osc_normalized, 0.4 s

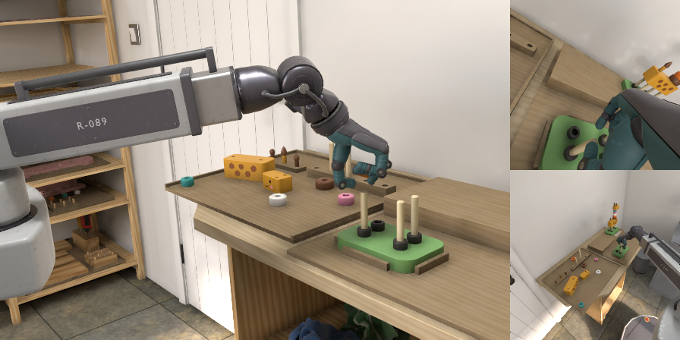R 652 -177 118, 0 0 -100, 99 -15 0, 6, tips 18 29 104, 18 66 105, 7 34 79, -8 29 72, -18 30 63. Base. Camera 102 -1016 447, 37 89 -27, 91 -40 -6

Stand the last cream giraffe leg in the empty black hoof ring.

[0.217, 0.509, 0.168, -0.007, -0.001, 0.407, 0.84, 0.000, -0.010, 0.000, 0.000, 0.000, 0.000, 0.002, 0.003, 0.026, 0.001, 0.007, 0.020, -0.003, 0.003, 0.007, 0.000, 0.000, 0.000]
